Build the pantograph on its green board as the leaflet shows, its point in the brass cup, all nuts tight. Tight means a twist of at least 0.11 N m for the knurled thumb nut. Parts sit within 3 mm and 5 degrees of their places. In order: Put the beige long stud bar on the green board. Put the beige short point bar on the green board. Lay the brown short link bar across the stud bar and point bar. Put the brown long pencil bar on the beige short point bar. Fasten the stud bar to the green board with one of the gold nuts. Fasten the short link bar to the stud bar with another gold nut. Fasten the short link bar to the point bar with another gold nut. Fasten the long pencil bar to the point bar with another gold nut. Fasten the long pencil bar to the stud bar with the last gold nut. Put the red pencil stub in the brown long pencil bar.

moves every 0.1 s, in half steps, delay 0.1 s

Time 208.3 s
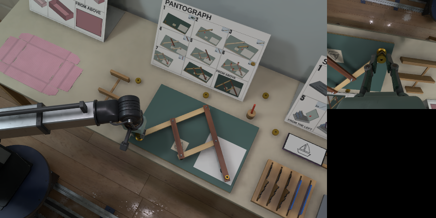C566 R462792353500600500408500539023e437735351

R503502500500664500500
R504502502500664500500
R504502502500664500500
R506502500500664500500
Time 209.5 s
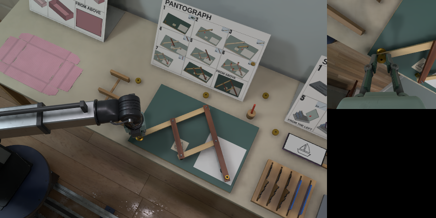C566 R462792354500600500600500493023e437735351

R503500497500656500500
R502500496500614500500
R500500497500566500500
hold
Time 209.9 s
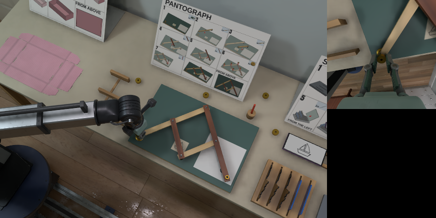C566 R462792354500600500575500434023e437735351

hold
hold
R500500497
R500500497500492500515
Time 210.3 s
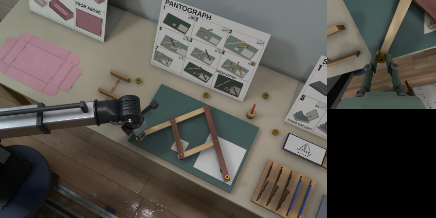C566 R462792354500600500570500428023e437735351

R500500497500450500510
R500500497500402500500
R501500499500364500500
R500500500500346500500
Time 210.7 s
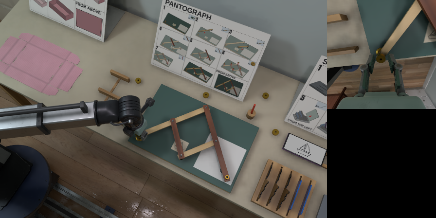C566 R462792353500600501592500462034e437735351

R500500500500340500500
R500500500499338499500
R500500500499336499500
R500500500500336500500
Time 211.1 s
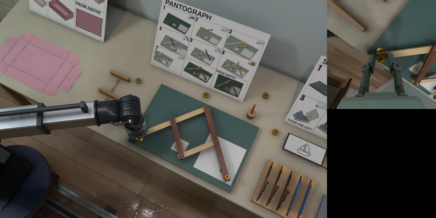C566 R462792353500600500588500547033e437735351

R500500500500336500500
R500500500500336500500
R500500500500336500500
R500500500500336500500
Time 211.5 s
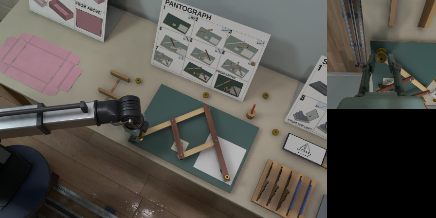C566 R462792353500600500518500598033e437735351

R500500500500336500500
R500500500500336500500
R500500500500336500500
R500500500499336499500
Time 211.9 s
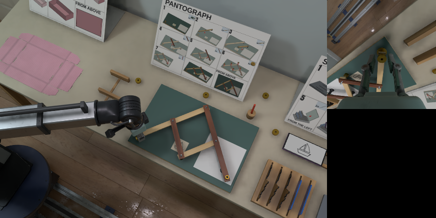C566 R462792353500600500443500582033e438735351

R500500500499336499500
R500500500500336500500
R500500500500336500500
R500500500500336500500
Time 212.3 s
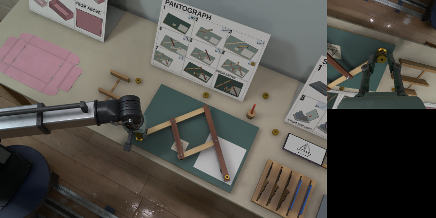C566 R462792353500600500400500507033e437735351

R500500500500336500500
R500500500500346500467
R500502500500386500500
R500502500500442500500
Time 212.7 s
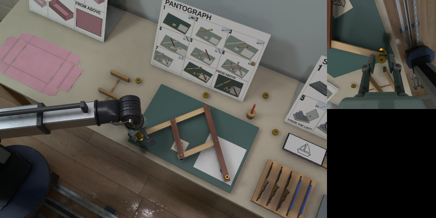C566 R462792353500600500431500428033e438735351

R500502500500522500500
R500502500500588500500
R500502500500632500500
R500502500500652500500
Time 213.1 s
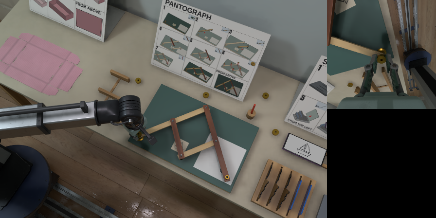C566 R462793353500600500417500444022e437736351

R501502501500660500500
R501502501500664500500
R501502501500664500500
R501502501500664500500
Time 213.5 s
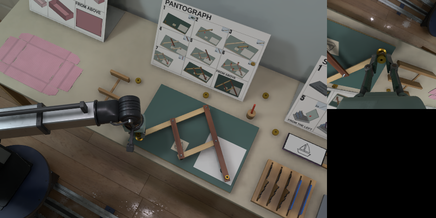C566 R462793353500600500404500529022e437736351

R504502502500664500500
R504502502500664500500
R504502502500664500500
R504502502500664500500
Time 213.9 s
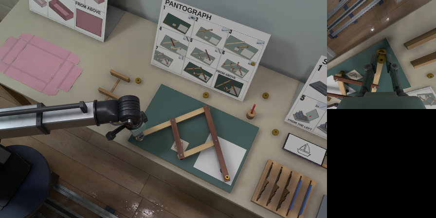C566 R462793353500600500463500593022e437736351

R506502500500664500500
R506500500500664500500
R504500499500664500500
R504500499500664500500
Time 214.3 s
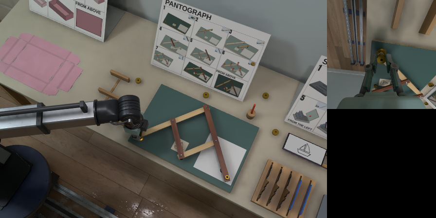C566 R462793354500600500550500587022e437736351

R504500499500664500500
R506500497500664500500
R504500496500664500500
R503500497499664499500
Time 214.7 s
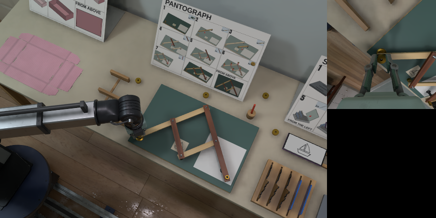C566 R462793354500600501599500515022e437736351

R503500497499664499500
R502500496500664500500
R502500496500664500500
R502500496499656501500
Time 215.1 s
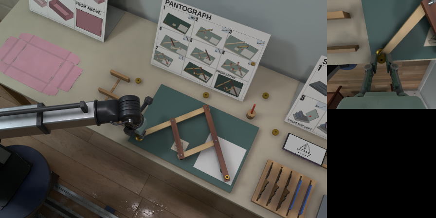C566 R462793354500600501581500441022e437736351

R500500497499614501500
R500500497499566501500
hold
hold
